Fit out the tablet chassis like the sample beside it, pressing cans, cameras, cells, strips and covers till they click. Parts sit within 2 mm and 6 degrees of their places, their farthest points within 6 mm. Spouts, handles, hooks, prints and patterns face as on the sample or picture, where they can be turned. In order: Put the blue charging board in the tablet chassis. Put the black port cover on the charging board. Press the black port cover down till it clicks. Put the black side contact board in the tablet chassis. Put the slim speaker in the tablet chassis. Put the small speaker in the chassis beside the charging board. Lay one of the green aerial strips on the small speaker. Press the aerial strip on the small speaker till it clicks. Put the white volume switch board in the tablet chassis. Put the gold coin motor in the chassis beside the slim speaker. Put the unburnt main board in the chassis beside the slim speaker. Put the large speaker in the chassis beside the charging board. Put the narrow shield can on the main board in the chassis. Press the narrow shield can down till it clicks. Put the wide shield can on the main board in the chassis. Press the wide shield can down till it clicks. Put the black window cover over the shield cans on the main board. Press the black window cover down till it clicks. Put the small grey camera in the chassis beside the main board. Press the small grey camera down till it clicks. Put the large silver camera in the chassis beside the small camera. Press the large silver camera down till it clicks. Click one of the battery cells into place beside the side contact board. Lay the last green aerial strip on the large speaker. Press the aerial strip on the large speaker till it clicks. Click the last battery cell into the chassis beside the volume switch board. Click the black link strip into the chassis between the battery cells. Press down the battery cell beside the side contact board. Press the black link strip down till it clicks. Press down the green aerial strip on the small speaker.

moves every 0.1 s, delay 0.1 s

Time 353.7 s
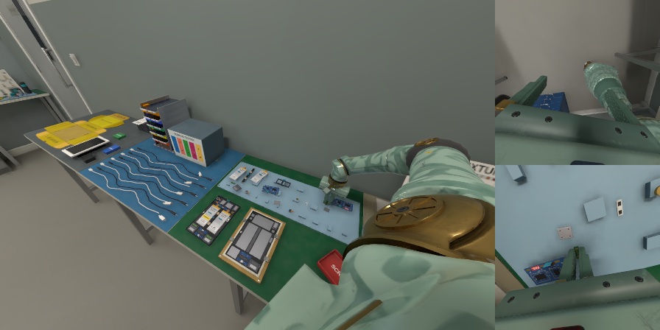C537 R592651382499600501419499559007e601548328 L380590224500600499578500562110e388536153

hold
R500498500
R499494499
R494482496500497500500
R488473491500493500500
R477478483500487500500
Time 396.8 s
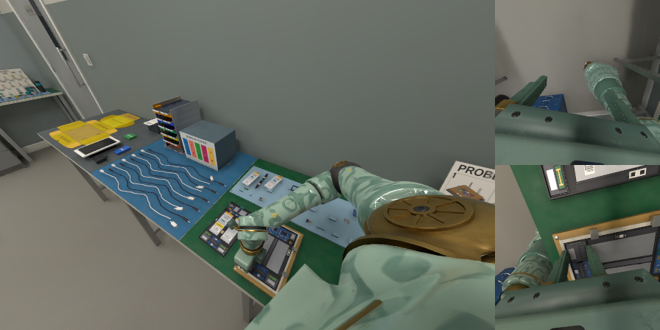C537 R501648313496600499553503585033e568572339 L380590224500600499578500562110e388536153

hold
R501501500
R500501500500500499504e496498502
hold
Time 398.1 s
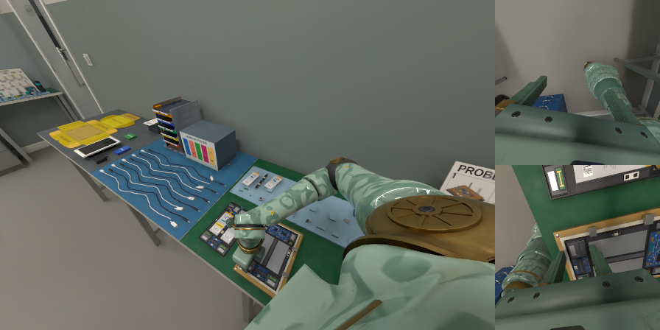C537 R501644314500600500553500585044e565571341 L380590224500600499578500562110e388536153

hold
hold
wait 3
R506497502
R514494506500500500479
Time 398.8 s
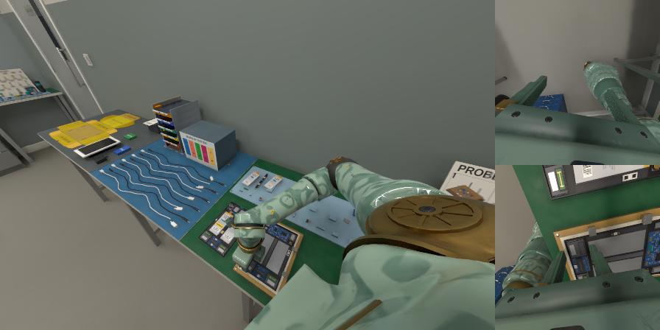C537 R501644314500600500553500585044e565570341 L380590224500600499578500562110e388536153

R526494511500501500500
R535497515500502500500
R544499518
R547499520500502501500
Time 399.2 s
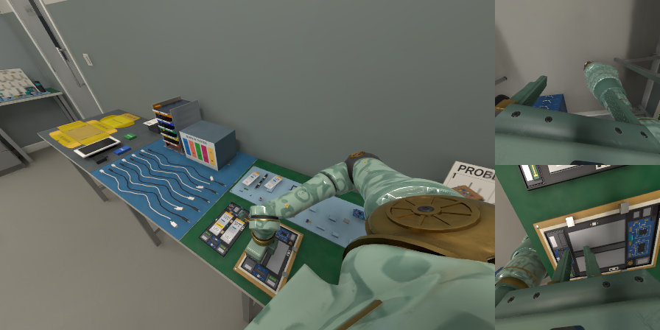C537 R513642319500600500554500584023e576565340 L380590224500600499578500562110e388536153

R550500520500502500500
R551500521500502500500
R550500521500502500500
R550499522501502500500
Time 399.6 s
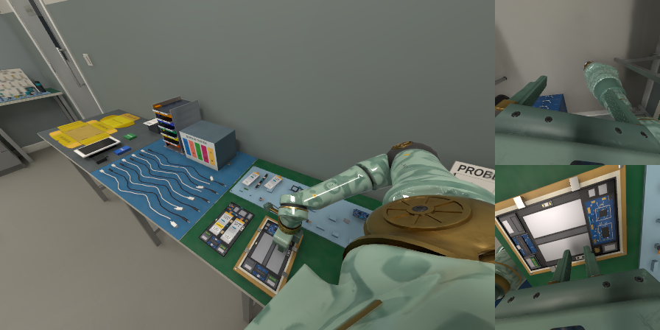C537 R533642327499600500556501583023e594553333 L380590224500600499578500562110e388536153

R550500521501502500500
R551500521500502500500
R550500521500502500500
R550499521500502499500
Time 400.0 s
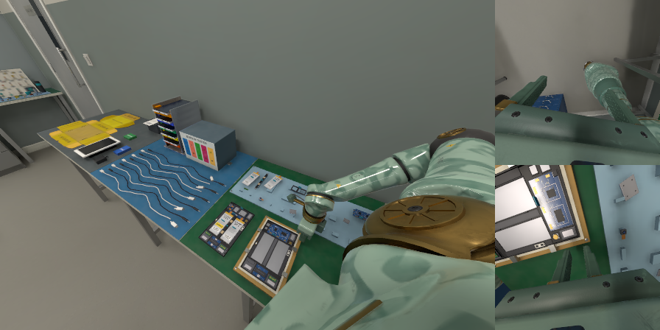C537 R554642337499600500559501581023e606541324 L380590224500600499578500562110e388536153

R550499520500502499500e512484483
R550499521500502500500
R550500521500502500500
R550500520500502500500
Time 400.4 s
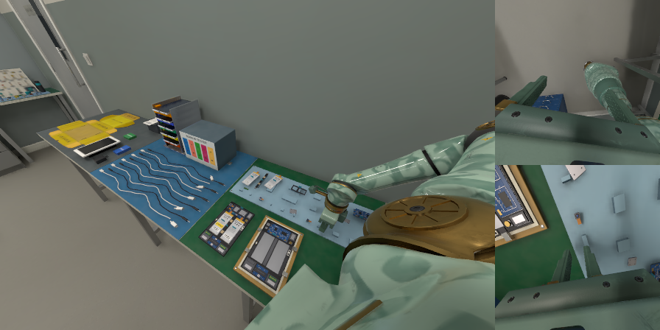C537 R574641345499600500561501579023e611532317 L380589224500600499578500562110e388536153

R551500521500502500500
R548500520501502500500
R542502517501502499500
R535506514
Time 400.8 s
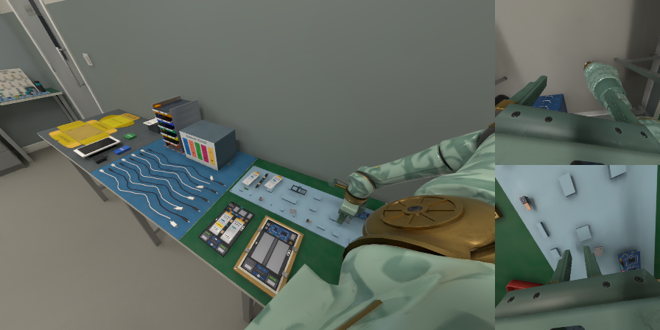C537 R594642354498600501563501577023e612529314 L380589224500600499578500562110e388536152

R524511510500501500500
R515514506
R507511503
R502504501500500499500
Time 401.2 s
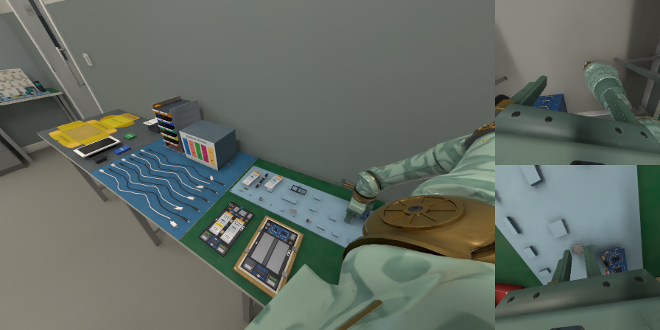C537 R604647358498600500564501577023e611532316 L380589224500600499578500562110e388536152

hold
hold
hold
hold
hold
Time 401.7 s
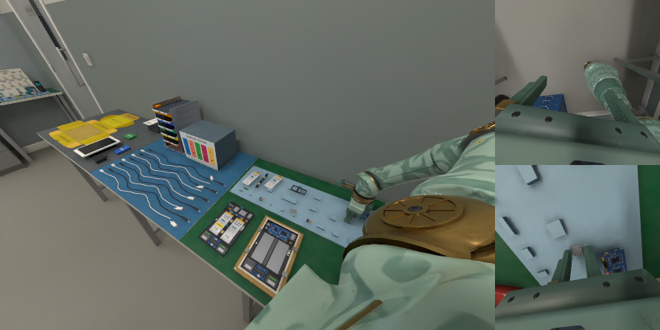C537 R604647358499600500564500577023e611533317 L380589224500600499578500562110e388536152

R500504499
R501507498
R501508498
R500506499
R499504500
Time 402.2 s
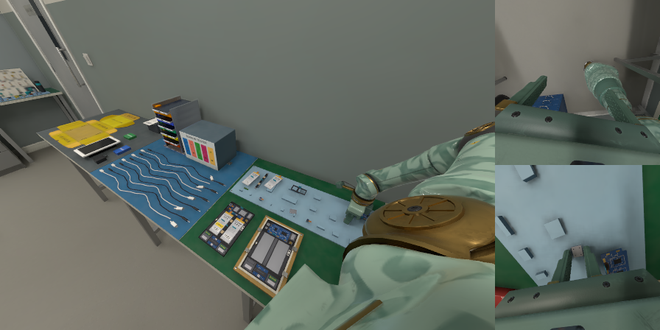C537 R604649358499600500564500577023e610534318 L380589224500600499578500562110e388536152

hold
hold
hold
R501500500500500500493
hold
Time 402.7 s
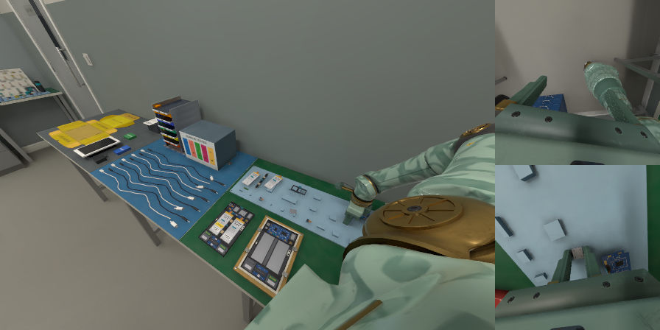C537 R604650358499600500564500577023e610535318 L380589224500600499578500562110e388536153

hold
hold
hold
R500499499500500500497
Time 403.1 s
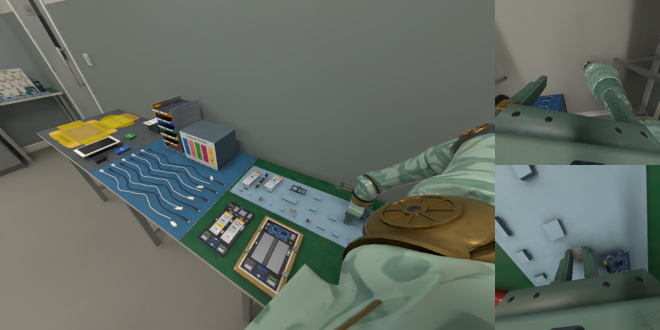C537 R604651358499600500564500577018e610535318 L380589224500600499578500562110e388536152

hold
R500500500
R500499500
R500497500
R497489499500502500500
R490478498500505500500
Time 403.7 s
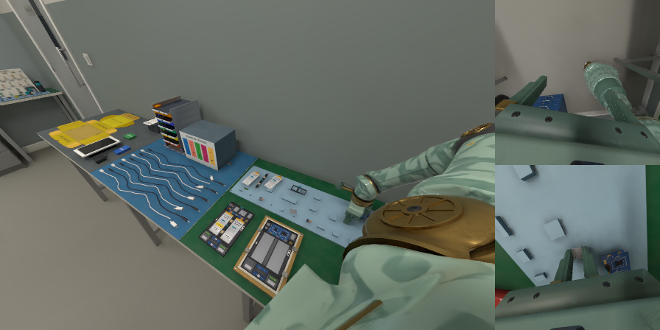C537 R604650358499600500564500577018e610535318 L380589224500600499578500562110e388536152

R479476497500511500500
R468485496500517500500e503494495
R457495495500522500500e499502502
R451499494500526500500e497507506
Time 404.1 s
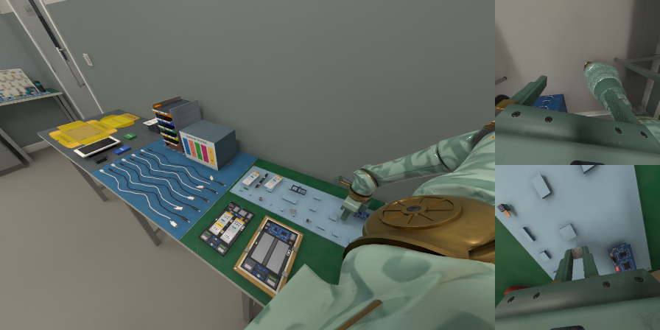C537 R596642356499600500575500566018e612530315 L380590224500600499578500562110e388536153

R448501492500528500500
R447500492500529501500
R447500492500529501500
R446500492500529500500
